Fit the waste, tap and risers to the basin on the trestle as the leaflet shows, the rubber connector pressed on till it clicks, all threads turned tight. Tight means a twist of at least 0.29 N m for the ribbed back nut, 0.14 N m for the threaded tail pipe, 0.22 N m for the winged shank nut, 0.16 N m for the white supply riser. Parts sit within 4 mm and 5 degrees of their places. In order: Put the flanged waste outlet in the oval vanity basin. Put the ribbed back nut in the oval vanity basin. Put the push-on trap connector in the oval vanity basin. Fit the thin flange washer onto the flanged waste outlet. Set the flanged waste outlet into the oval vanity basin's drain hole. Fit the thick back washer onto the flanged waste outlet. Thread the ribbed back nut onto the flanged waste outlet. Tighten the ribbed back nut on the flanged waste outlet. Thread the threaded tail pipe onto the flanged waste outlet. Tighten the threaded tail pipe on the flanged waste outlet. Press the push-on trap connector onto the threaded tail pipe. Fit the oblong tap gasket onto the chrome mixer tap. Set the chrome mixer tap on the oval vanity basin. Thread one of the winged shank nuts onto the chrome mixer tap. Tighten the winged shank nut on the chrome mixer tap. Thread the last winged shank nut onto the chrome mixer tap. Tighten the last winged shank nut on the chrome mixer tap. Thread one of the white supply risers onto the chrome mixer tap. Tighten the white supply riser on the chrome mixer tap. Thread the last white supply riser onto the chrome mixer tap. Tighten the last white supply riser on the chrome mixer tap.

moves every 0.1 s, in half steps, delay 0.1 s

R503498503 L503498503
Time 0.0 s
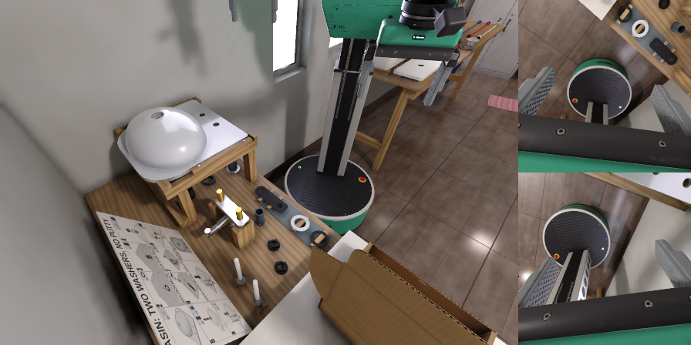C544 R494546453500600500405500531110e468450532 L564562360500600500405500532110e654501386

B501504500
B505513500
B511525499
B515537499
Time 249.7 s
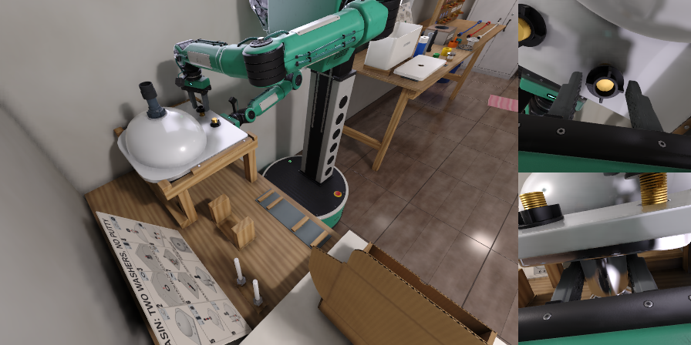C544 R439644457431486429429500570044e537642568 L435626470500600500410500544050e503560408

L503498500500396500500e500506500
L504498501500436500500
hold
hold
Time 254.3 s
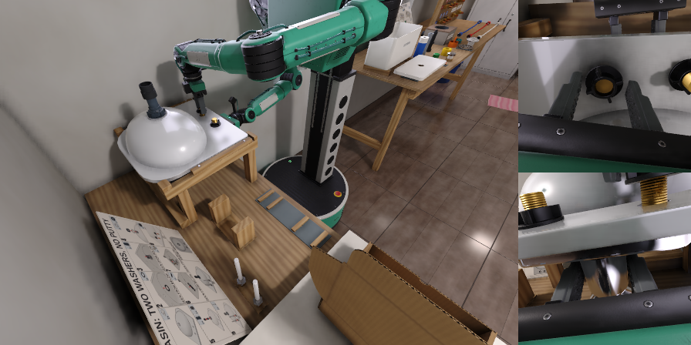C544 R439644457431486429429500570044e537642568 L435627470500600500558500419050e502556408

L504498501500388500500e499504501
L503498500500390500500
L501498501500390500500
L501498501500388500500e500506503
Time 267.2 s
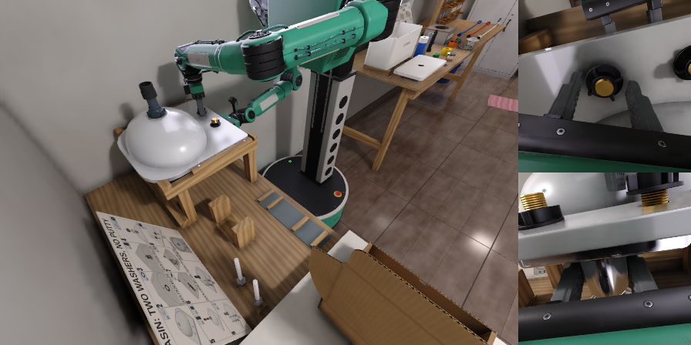C544 R439643457431486429429500570044e537643568 L435629470500600500541500409050e502556409

L503496500500390500500
L503496500500390500500e500500500
L503498500500388500500
L501498501500388500500
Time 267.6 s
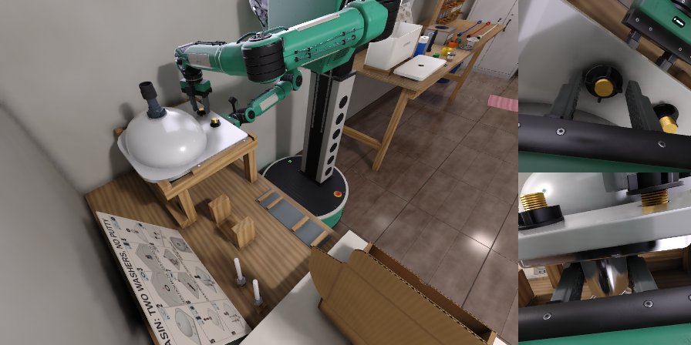C544 R439643457431486429429500570044e537643568 L435629470500600500595500469050e502557408

L501498501500390500500e501508501
L504498501500390500500
L504498501500390500500e499502501
L503498500500390500500
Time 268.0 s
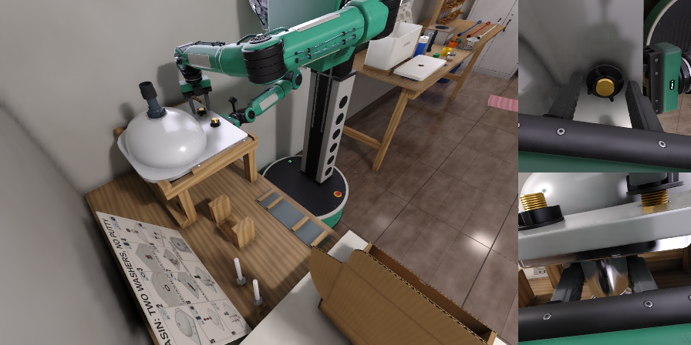C544 R439643457430486429429500570044e536641568 L434628470500600500591500542050e502558408

L503496500500388500500
L503498500500388500500e500504500
L501498501500390500500
L501498501500390500500
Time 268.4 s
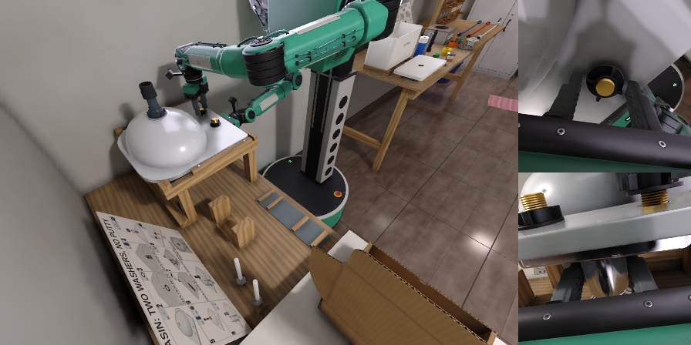C544 R439643457431486429429500570044e537642568 L435629470500600500517500599050e502559408

L503498500500388500500e500506500
L503498500500388500500
L504496501500390500500
L504496501500390500500e503510500
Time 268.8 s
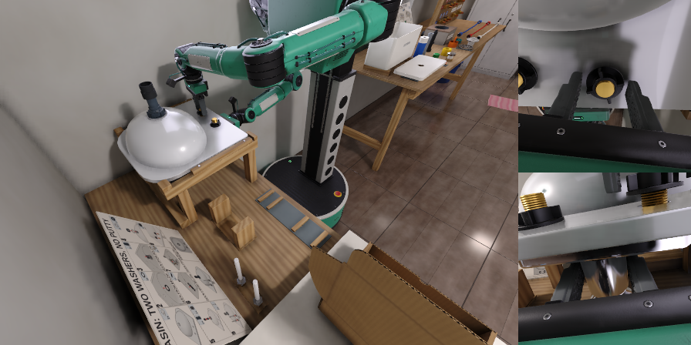C544 R439643457431486429429500570044e537643568 L434629470500600500445500583050e502561408

L501498501500390500500
L501498501500390500500e501510501
L504500501500398500500
L503498500499436501500
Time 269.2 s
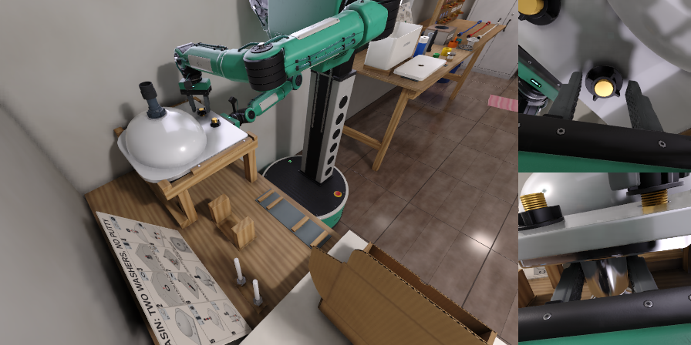C544 R439643457431486429429500570044e537642568 L434628470500600500400500503050e503563409

hold
L501498501500498500500
hold
L504498501500500500470
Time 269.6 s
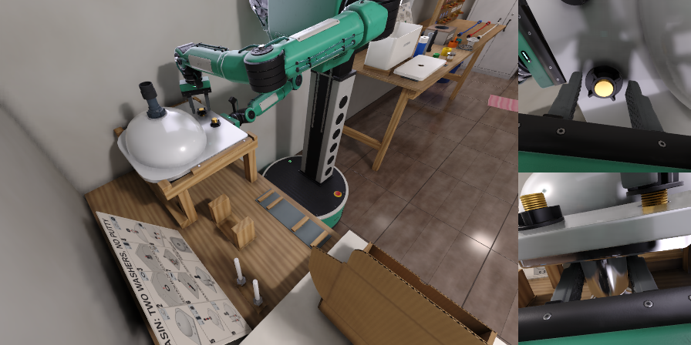C544 R439643457431486429429500570044e537642568 L434629470500600500403500474050e503564409

hold
hold
hold
L503496500500508500500
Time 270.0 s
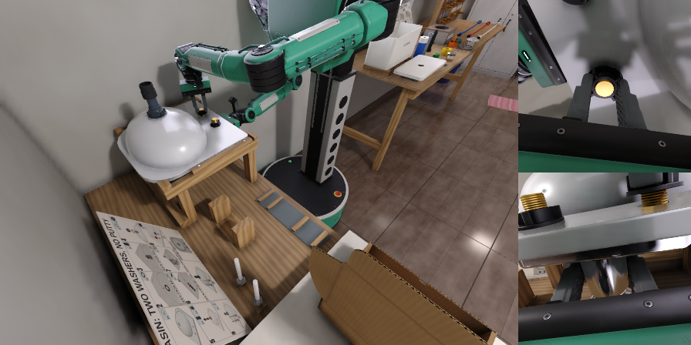C544 R439643457431486429429500570044e537642568 L435629470500600500403500474026e503564409

L503498500500548500500e497488500
L503498500500590500500
L503498500500608500500
L503498500501610501500e501494499
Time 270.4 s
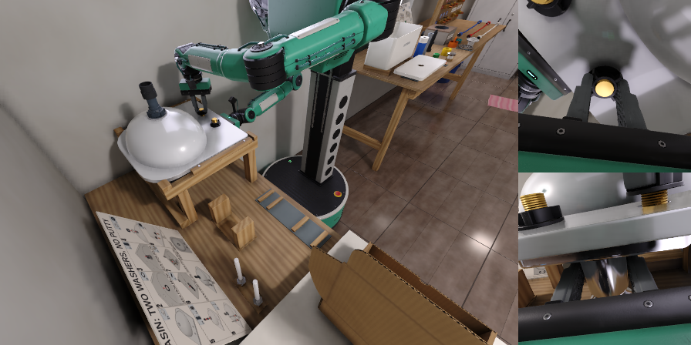C544 R439643457431486429429500570044e537643568 L435629470500600500401500510026e503562409

L503498500500610500500
L503498500500610500500
L503498500500612500500e497488500
L503498500500612500500
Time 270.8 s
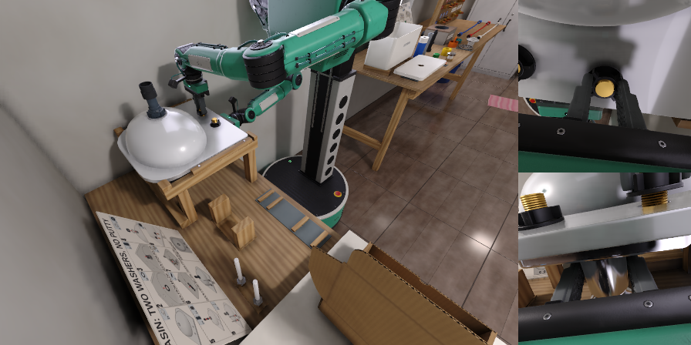C544 R439643457431486429429500570044e536642568 L435629470500600500442500582026e503561409

L503498500500610500500
L503498500500610500500e499492501
L503498500500610500500
L503498500500612500500
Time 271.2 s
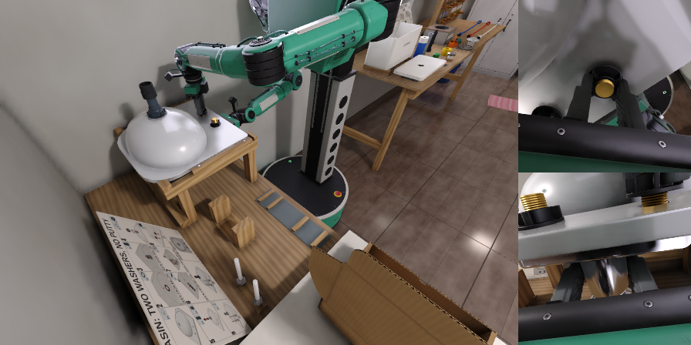C544 R439643457431486429429500570044e537643568 L435629470500600500524500597026e502559409

L503498500500612500500e500496500
L503498500500610500500
L504498501500610500500
L504498501500610500500e500498500
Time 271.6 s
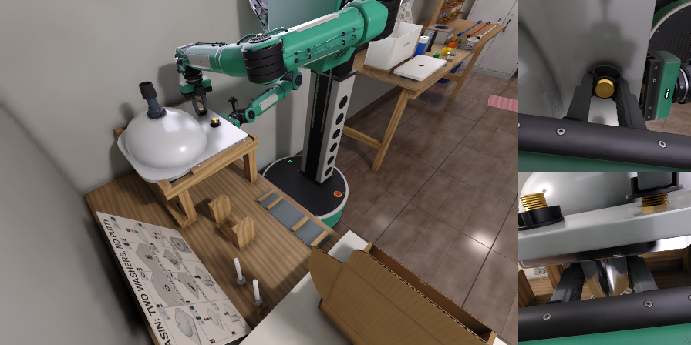C544 R439643457431486429429500570044e537642568 L435629470500600499589500545026e502558409

L504498501501610499500
L504498501501612499500e500496500
L504498501500612500500
L504498501500612500500e499496501
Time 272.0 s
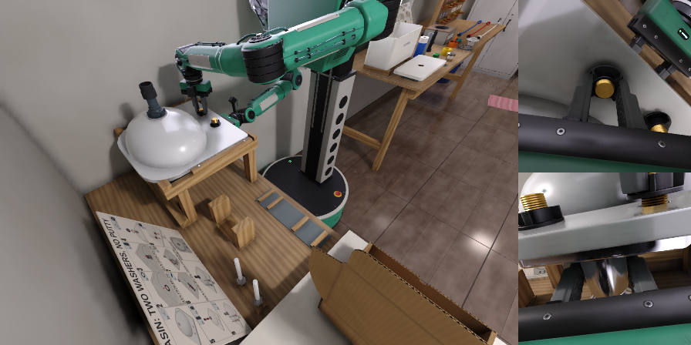C544 R439643457431486429429500570044e537642568 L435629470500600500593500462026e502557409

L504498501500610500500
L506498500500602500500
L506498500500564500500e501498499
hold
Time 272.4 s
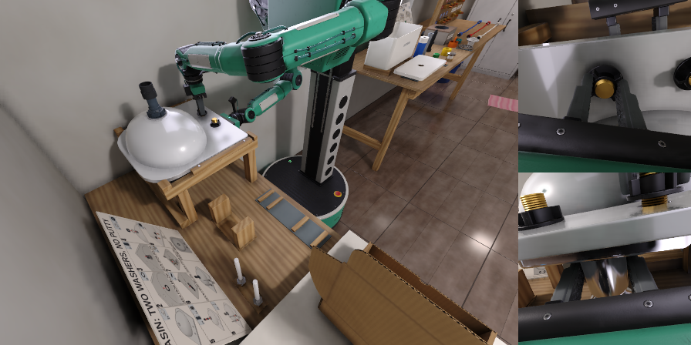C544 R439643457431486429429500570044e537642568 L434630470500600500535500406026e502557409

hold
L506498500500500500500
hold
L506498500500500500524
hold
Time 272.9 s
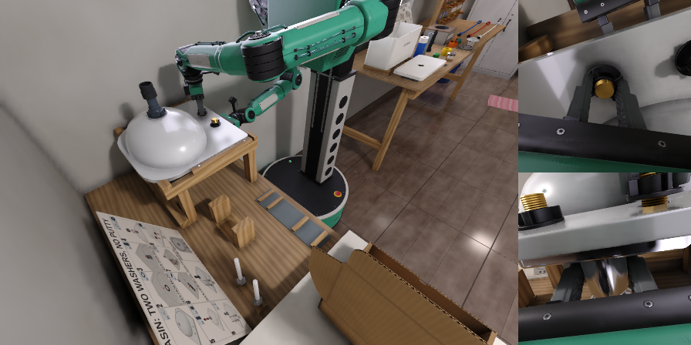C544 R439643457431486429429500570044e536642568 L434630470500600500525500403026e502556409

L504498501500498500500
hold
L501498501500492500500
L503498500500452500500
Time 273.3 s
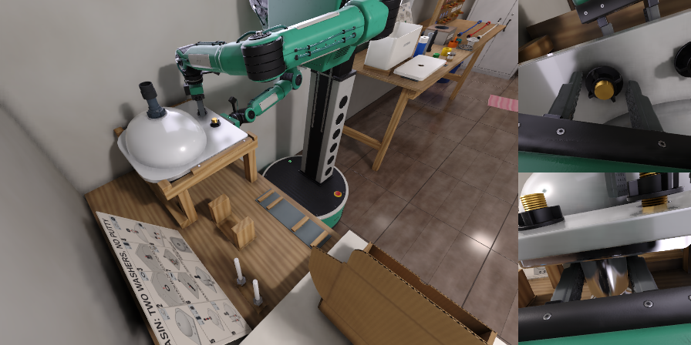C544 R439643457431486429429500570044e536642568 L435630471500600500526500403050e502556409

L503498500500410500500e499504501
L503498500500392500500
L501496501500390500500e499500501
L501496501500390500500
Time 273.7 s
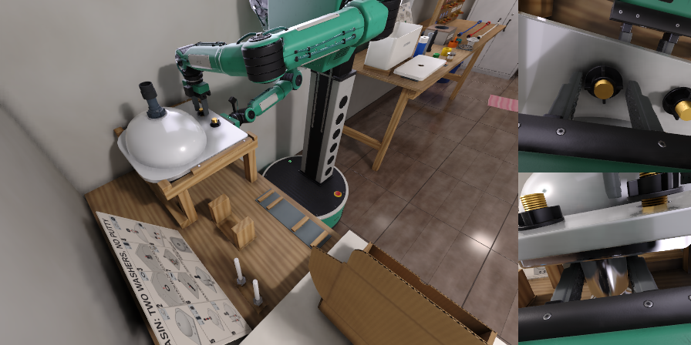C544 R439643457431486429429500570044e537642568 L435630470500600500581500441050e502557409

L501498501500390500500
L503498500500388500500e499504501
L503498500500388500500
L503496500500390500500
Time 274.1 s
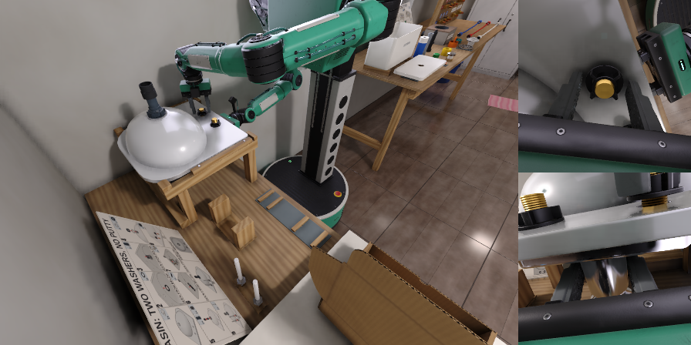C544 R439643457431486429429500570044e537642568 L434629470500600500597500523050e502558409

L503498500500390500500e499504501
L503498500499388499500
L504498501500390500500
L504498501500390500500
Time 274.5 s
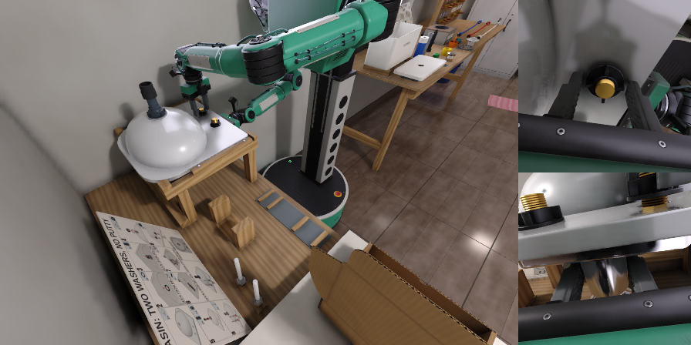C544 R439643457431486429429500570044e537643568 L435629470500600500547500588050e502559409

L503498500500390500500e499502501
L501496501500390500500
L501496501499388501500
L503498500499388501500
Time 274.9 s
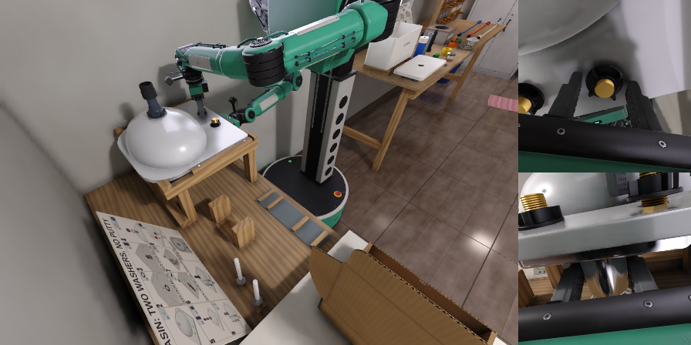C544 R439643457431486429429500570044e537643568 L435629471500600500464500593050e502560409

L503498500500390500500e501508501
L503498500500390500500
L501498501500388500500e503510500
L503498500500390500500
